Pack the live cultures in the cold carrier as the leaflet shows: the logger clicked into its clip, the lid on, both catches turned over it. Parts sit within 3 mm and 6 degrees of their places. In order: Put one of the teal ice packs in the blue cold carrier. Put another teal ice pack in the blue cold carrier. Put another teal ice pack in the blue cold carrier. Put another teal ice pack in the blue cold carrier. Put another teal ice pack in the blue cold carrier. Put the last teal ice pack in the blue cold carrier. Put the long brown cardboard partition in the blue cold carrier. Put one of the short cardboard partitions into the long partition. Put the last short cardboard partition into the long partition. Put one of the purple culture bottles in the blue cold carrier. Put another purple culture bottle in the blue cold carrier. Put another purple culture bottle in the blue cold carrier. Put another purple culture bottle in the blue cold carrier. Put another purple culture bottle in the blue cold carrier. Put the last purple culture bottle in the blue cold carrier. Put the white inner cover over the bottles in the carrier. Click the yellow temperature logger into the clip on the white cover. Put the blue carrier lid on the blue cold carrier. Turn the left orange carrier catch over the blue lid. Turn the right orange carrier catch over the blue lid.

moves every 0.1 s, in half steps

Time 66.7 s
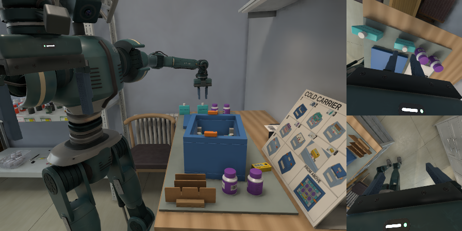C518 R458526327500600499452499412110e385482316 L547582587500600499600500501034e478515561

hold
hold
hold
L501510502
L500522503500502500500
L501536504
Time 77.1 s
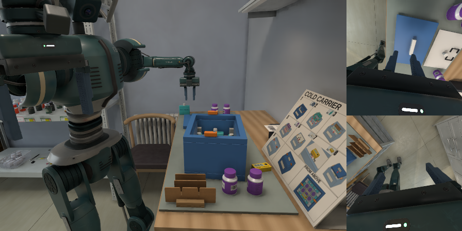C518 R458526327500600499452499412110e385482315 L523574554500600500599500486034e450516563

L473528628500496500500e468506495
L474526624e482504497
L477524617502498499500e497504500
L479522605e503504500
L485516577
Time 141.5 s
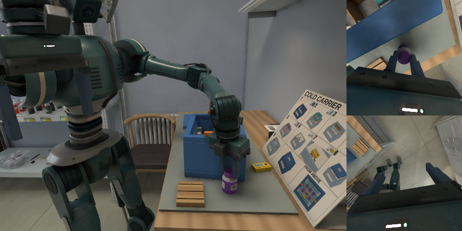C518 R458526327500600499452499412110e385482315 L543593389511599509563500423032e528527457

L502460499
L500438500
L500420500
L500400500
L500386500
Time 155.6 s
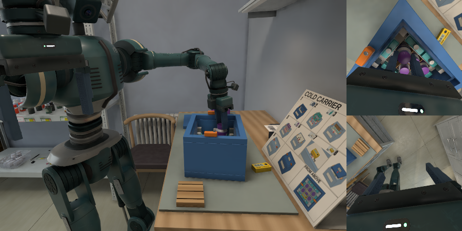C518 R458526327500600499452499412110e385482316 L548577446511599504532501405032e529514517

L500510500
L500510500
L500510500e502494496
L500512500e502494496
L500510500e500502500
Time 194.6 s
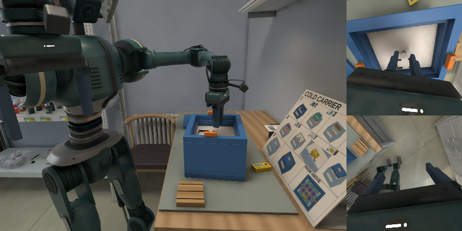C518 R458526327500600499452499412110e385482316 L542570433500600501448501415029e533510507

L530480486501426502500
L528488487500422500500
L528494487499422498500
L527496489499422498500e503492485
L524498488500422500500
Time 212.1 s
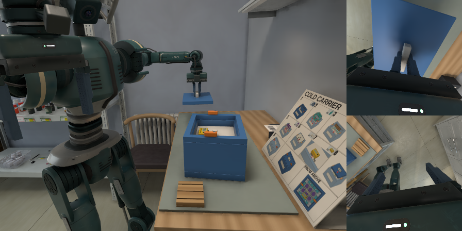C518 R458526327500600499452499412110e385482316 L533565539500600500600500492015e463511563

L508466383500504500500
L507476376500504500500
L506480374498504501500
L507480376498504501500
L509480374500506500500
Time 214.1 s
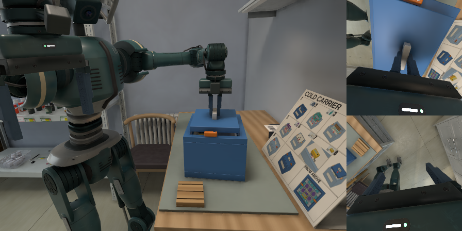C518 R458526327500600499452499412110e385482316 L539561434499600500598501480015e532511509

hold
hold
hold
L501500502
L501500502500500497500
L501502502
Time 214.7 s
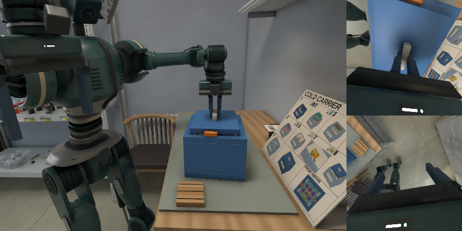C518 R458526327500600499452499412110e385482316 L539562435500600500598500480015e532511509

L501506502499500498500
L500510500
L500510500
L500510500
L500510500
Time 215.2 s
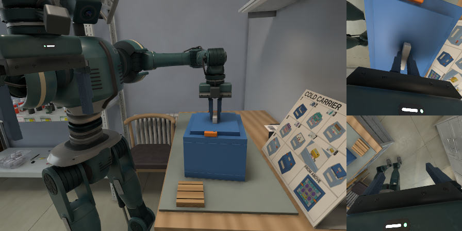C518 R458526327500600499452499412110e385482316 L539564435501600499598499480015e532512510

L500510500
L500510500
L500510500
L500512500
L500512500
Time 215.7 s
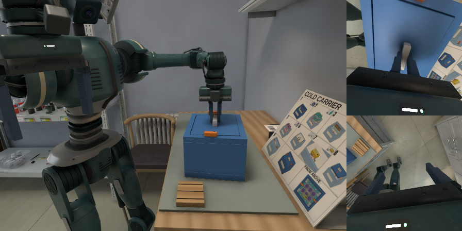C518 R458526327500600499452499412110e385482316 L539567435500600500598499480015e532514510

L498510501
L500510500
L500512500
L500500500
hold
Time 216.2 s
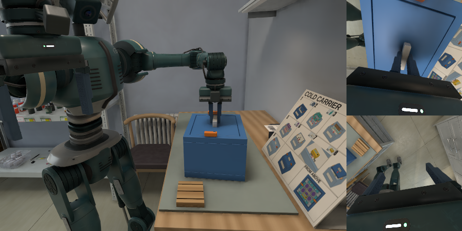C518 R458526327500600499452499412110e385482316 L539567435500600500598500480015e532514510

hold
hold
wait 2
L499500498499500498513
hold
hold
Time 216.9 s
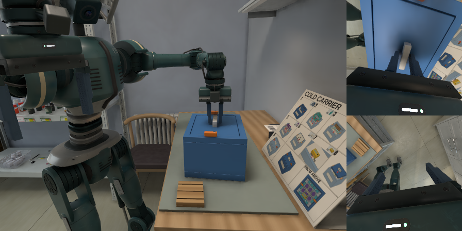C518 R458526327500600499452499412110e385482316 L539567434501600499598499480028e532514510

hold
R493500501500502500500 L501494502
R477500501500506500500 L501482502
R450502499500514500460 L501468507
R419504499500526500460 L501454514
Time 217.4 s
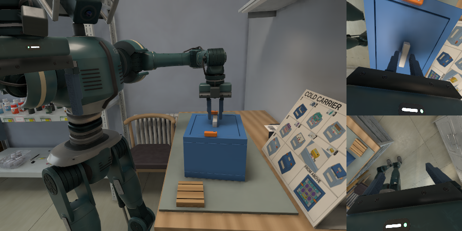C518 R451526327500600499446500416105e380486315 L540563436501600499598499480028e532513510

R419504499500528500460 L501454517
R453502499500516500460e467542504 L502474512
R487500500501506502460e485496507
R503500500500500503460e494474508 L503502500
R501500502500500503460e495470509
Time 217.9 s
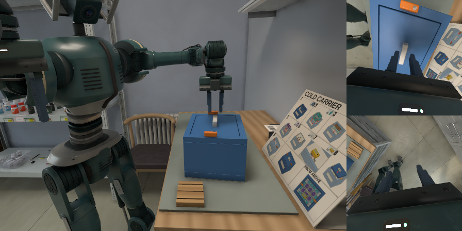C518 R443526327500600500437499422060e371495316 L540558438501600499598499480028e531510512

R498500501500500500460e490470513
R500500500500500500460e487466516
R500500500500500500460e488458520
R500500500500500500463e489452524
Re488446530
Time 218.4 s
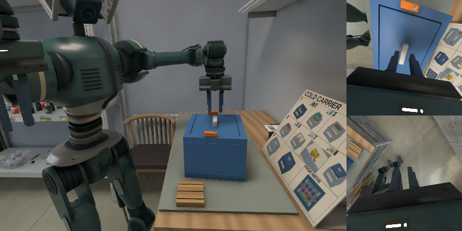C518 R442526327499600500437499422015e369484321 L540558438501600499598499480028e531510512

R501500502e491442533
R496500501500502500500e488446536 L501498504500500500506
R463500499500514500500e459474541 L504494520
R428502500502526499500e427486562 L507490538
R426502501502526499500e429490565 L505494537501500502500
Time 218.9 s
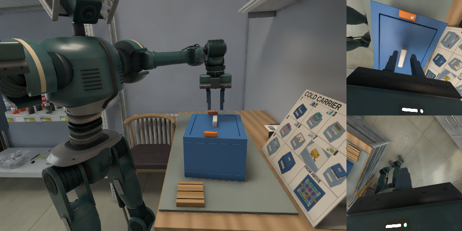C518 R432527327500600500428500431000e360474333 L541557443501600499598499480034e530510516

R447500502500516500500e454494548 L505502525
R473502499500508503500 L504510512
R486502499 L505508506500500500500
R492500499
R496500501500500500500 L500500503
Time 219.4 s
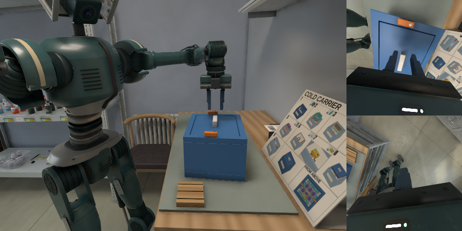C518 R426527327500600500424500435000e353474340 L542558445500600500598500480034e528511519

hold
R500500500
hold
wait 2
Re499518486
Re498546468
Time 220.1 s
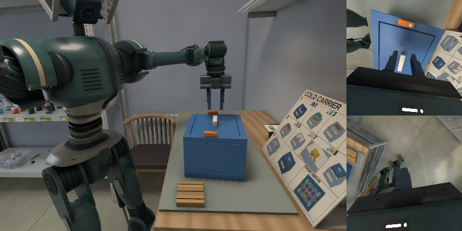C518 R426527327500600500424500435000e352475339 L542558446500600500598500480034e528511519

Re502564458
Re506568457
R500500497e511564460
Re514562463
Re516554469
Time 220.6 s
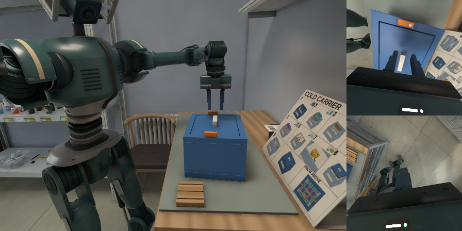C518 R426527327500600500424500435000e354492328 L542558446500600500598500480034e528511519

R500500500
hold
hold
hold
hold
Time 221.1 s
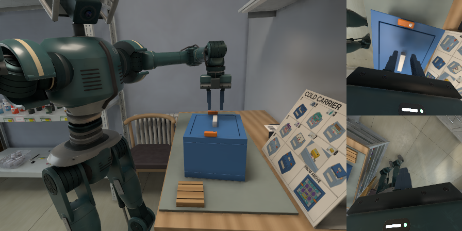C518 R426527327500600500424500435000e355496326 L542558446500600500598500480034e528511519

R513504510 L499502508500492500500
R524508519500498500500e526506479 L498502517500486500500
R520506515e525512480 L501502514500488500500
Re514518486
Re511524488
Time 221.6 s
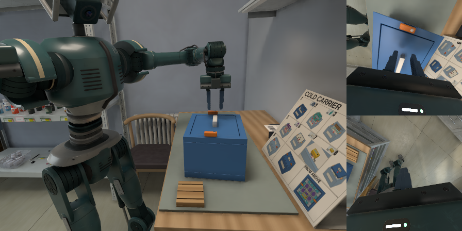C518 R430528329500600500425500434000e360499322 L542558448500600500599500487034e527511521

R502502499 L500498500500498500466
R507504505 L500500503500496500500
R512504508 L501500507500494500500
R514504511500498500500 L499502508500492500500
R513504510 L501500507500492500500
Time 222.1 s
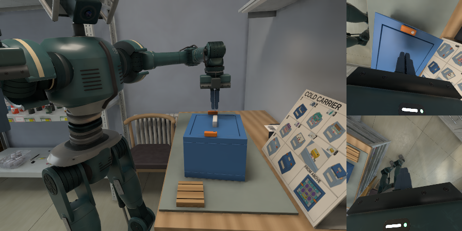C518 R432529331500600501425500434000e364504319 L542558449500600500600499492000e527511522

R513504510 L501500507500492500500
R513504510 L501500507500492500500
R513506510500498500500e526522487 L499502506500492500500
R513506510e524514491 L499500506500492500500
R513504510498498501500 L499500508500492500500
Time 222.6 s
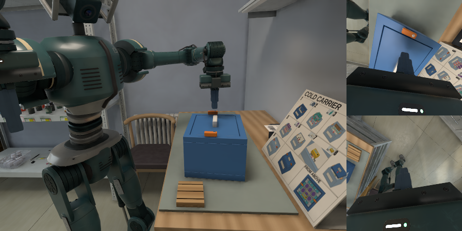C518 R435530333500600501426500433000e371510314 L542558451501600500600499499000e526510524

R515502509 L499502508500490500500
R515502509 L501502507500490500500
R520506515500498500500 L500500510500488500500
R550516536500494500500 L499502524500468500500
R583526561500490500500e615506471 L500504538500444500500e490504516
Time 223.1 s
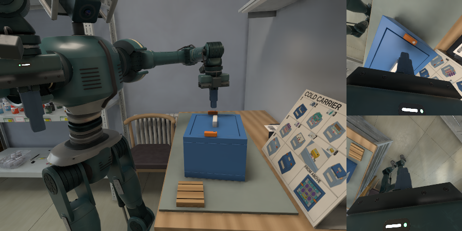C518 R442532338500600500427500432000e382512311 L541559454501600500599499514000e524511527

R602532574500488500500e639502477 L502504547500432500500e475502539
R604532578499488498500e647508491 L500504551498432501500e471500544
R603534576500486497500e648516508 L498502548500438500500e472496541
R603534576502486499500e640520520 L498504542500446500500
R605534575502486499500e629514532 L501502530500464500500
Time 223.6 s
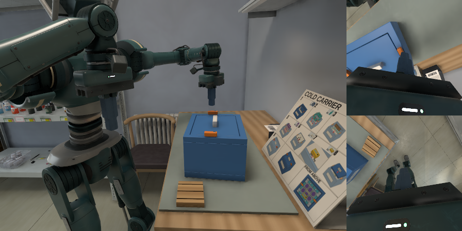C518 R472542360499600499437499422000e420514310 L541560467501600500573499569000e516511537

R604534578502486499500e617496539 L501502520500480500500
R604534578502486499500e608492547 L500500513500490500500
R605532575502486499500e601488554 L501500507500494500500e495506504
R606532576502486499500e593476561 L500500503e500508503
R605534575502488499500e588484567 L500502503501498502500e501508502
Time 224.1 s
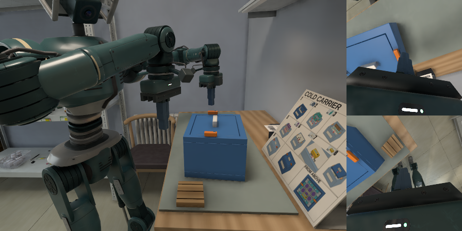C518 R497550378499600499446498416000e450511323 L541560470501600500567499574000e514511539

R606532576503488497500e583498577 Le500500500
R602534574503488497500
R596532571502490499500
R587528563502492499500
R562520545
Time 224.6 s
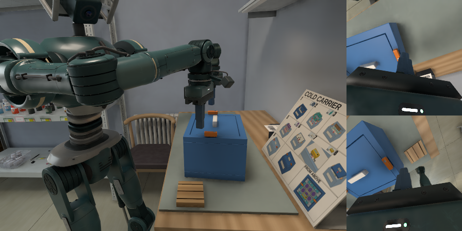C518 R523558397499600499455498411000e470511346 L542560470500600500567499574000e514511539

R537512527502498496500
R519506513
R511504507
hold
R503502500
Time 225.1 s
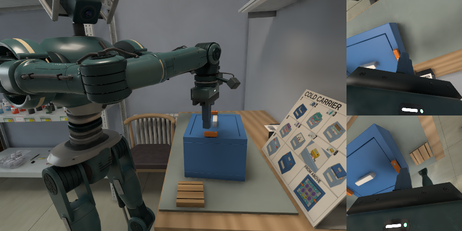C518 R529560401500600499456499410000e473512351 L542560470500600500567500574000e514511539

hold
hold
R503512497 L497514500
R506526498 L497528500
R504536499 L499536498
R503538503 L497536497
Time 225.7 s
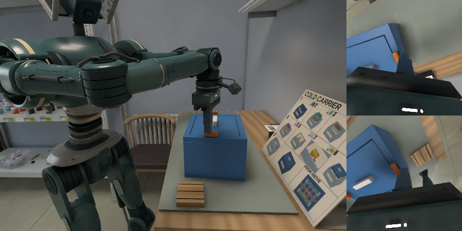C518 R529564400501600499456500410000e473514352 L541564470500600500567500574000e514512539

R500526510 L492526491
R497510518 L489512486
R496500524 L488502482
R496500527 L487500477
R497500525 L491500476
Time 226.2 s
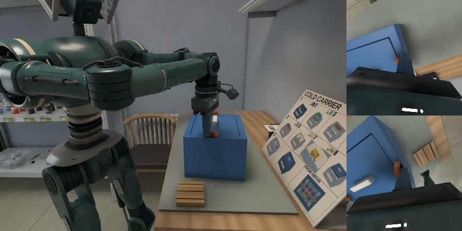C518 R529568405501600499456499410000e474516354 L538568466500600500567499574000e516513537

R502500524 L498500476
R509500521 L502500477
R514500517 L504500479
R516500513 L508500481
R515500509 L509500482
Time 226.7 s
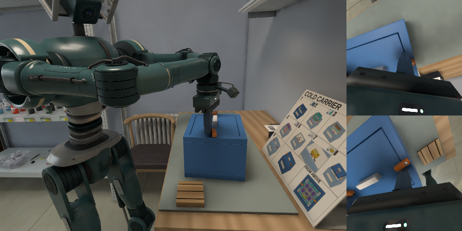C518 R531568410500600499456499410000e476516359 L539568460500600500567500574000e520514533

R511500504
hold
hold
L503500500
hold
L507500499
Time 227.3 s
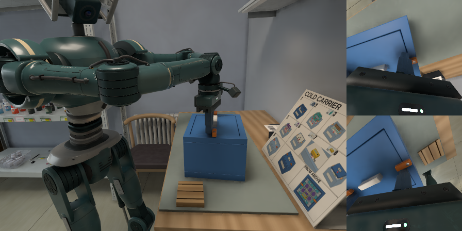C518 R532568410500600499456499410000e476515361 L539568459500600500567500574000e521514531

L512500498
R501500502500500500500 L501502502
L501500502
hold
L503500500
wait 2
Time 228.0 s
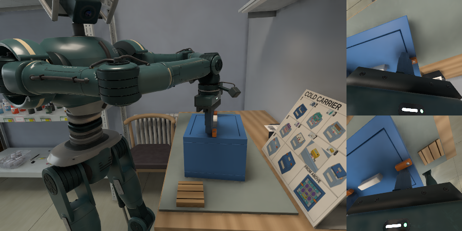C518 R532568410500600499456499410000e476515361 L539568459500600500567500574000e521514531

R499486498 L498484501
R493468498500500500540 L494466505499500498540
R483440488500500500540 L484440515499500498540
R471420477500500500540 L474422529500500500540
R457414453500500500540 L464412550501500502540
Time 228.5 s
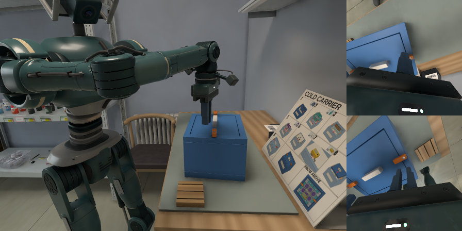C518 R528557408500600499456499410018e475510357 L536557462501600500567500574000e518511535

R445420436500500500540e461450426 L456418569501500502540
R441438427498500501540e452452423 L452436578500500500540
R443456430498500501540e453470430 L454456576500500500540
R456474446500500503535e463486448 L464474560501500502540
R470488463e468482464 L476486540501500502540
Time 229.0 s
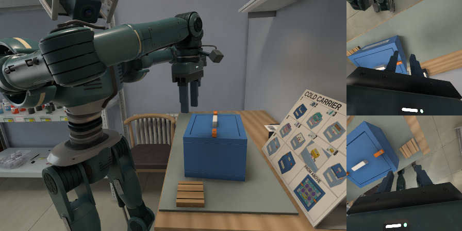C518 R514541392500600499456499410063e464500339 L525541480501600500567499575036e503508549

R486496480 L490494519501502502540
L496500508501500502535
R500500500500500500500
hold
R500500500
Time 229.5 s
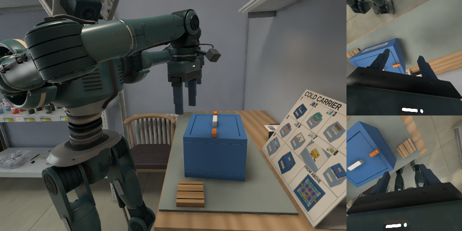C518 R513541389500600499456499410080e462499336 L524541483501600500567500574076e501509550

hold
L502500499
hold
hold
hold
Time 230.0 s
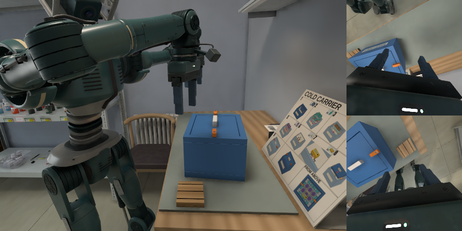C518 R513541389500600499456499410080e462499336 L524541483501600500567500574080e501509550

hold
hold
hold
hold
hold
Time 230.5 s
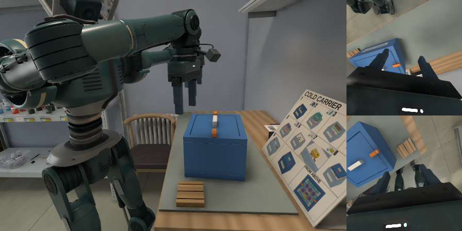C518 R513541389500600499456499410080e462499336 L524541483501600500567500574080e501509550

done
